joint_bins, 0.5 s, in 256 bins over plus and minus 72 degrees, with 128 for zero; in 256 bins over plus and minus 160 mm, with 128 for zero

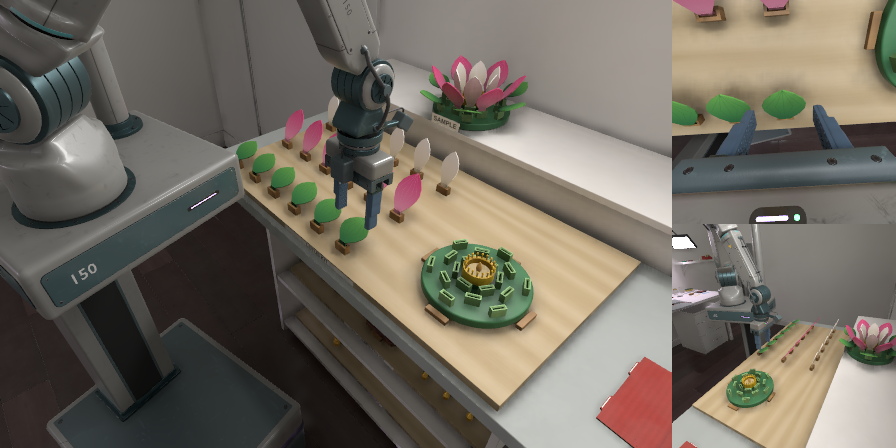R joints -29 40 22 121 -35 29 1, 345 304 87, -1 -6 -100, 98 -22 0, 65. Torso joints 573. Base. Camera 689 -186 549, -48 61 -63, 79 61 -2

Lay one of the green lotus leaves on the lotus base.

126 131 126 127 126 125 130 150 128 128 128 128
